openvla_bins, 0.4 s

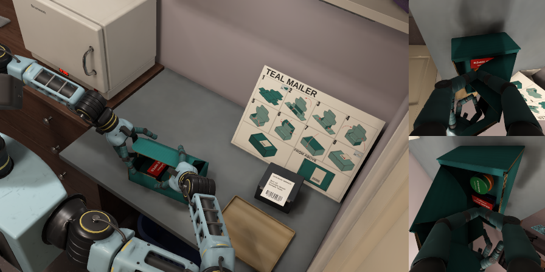R -91 104 1272, -35 -14 93, -52 85 -6, 0, tips 19 -3 126, 19 9 131, -19 66 131, -19 -68 130. L -199 51 1306, 52 62 59, 41 -79 45, 0, tips 19 6 131, 19 -7 130, -19 -66 131, -19 66 132. Base. Camera 1139, 9 -67 -74

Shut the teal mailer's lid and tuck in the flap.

155 137 131 84 105 117 0 128 128 128 128 128 128 128 128 128 128 128 128 124 132 135 120 123 129 0 128 128 128 128 128 128 128 128 128 128 128 128 128 128 128
